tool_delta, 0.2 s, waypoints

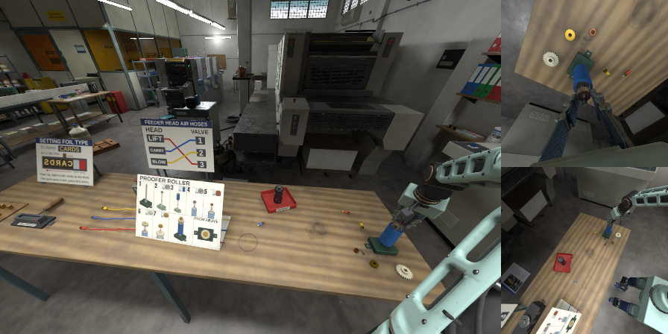R 589 533 420, 25 94 24, -68 -1 73, 30. Base. Camera 730, 0 56 83, 100 0 0

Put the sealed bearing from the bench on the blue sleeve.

R505501513500500500470 B500500500
